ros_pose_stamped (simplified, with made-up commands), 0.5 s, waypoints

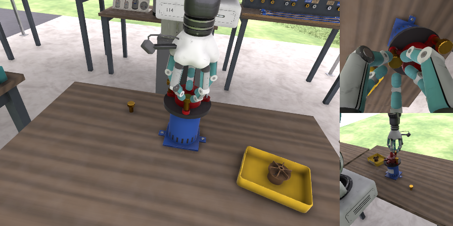R 599 87 208, -10 -1 -99, -83 54 8, 31, tips 0 -24 146, 23 -7 147, 13 19 147, -14 19 147, -23 -7 147. Base. Camera 1047 107 475, -79 -11 -60, -19 98 7
pose: {position: {x: 0.5987, y: 0.0865, z: 0.2080}, orientation: {x: 0.477, y: -0.877, z: -0.022, w: 0.046}}
gripper: {position: 0.0310}
thumb: {thumb_x: 0.0000, thumb_y: -0.0235, thumb_z: 0.1464}
index: {index_x: 0.0229, index_y: -0.0071, index_z: 0.1467}
middle: {middle_x: 0.0135, middle_y: 0.0191, middle_z: 0.1469}
ring: {ring_x: -0.0138, ring_y: 0.0192, ring_z: 0.1467}
little: {little_x: -0.0230, little_y: -0.0075, little_z: 0.1470}
base: {forward: 0.0000, left: 0.0000, turn_left: 0.000}

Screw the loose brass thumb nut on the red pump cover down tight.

pose: {position: {x: 0.5992, y: 0.0863, z: 0.1944}, orientation: {x: 0.670, y: -0.741, z: -0.032, w: 0.039}}
gripper: {position: 0.0318}
thumb: {thumb_x: 0.0000, thumb_y: -0.0236, thumb_z: 0.1464}
index: {index_x: 0.0228, index_y: -0.0071, index_z: 0.1468}
middle: {middle_x: 0.0136, middle_y: 0.0196, middle_z: 0.1467}
ring: {ring_x: -0.0138, ring_y: 0.0193, ring_z: 0.1467}
little: {little_x: -0.0230, little_y: -0.0078, little_z: 0.1470}
base: {forward: 0.0000, left: -0.0001, turn_left: 0.000}
